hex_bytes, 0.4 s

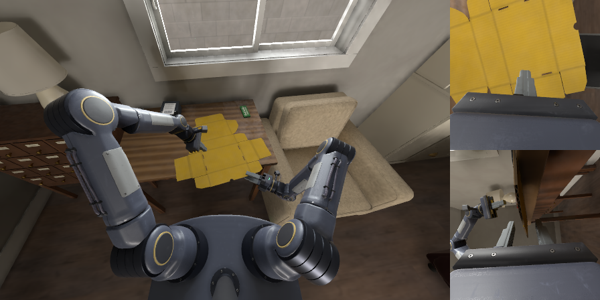R 123 744 359, -91 0 42, 0 100 0, 40. L -109 640 461, 40 91 10, -2 12 -99, 0. Base. Head 0 54. Camera 1505, 0 81 58, 100 0 0

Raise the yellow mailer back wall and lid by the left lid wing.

8008008D6800800800A2A6B372B68C91C9AF52EFEF800800800800800
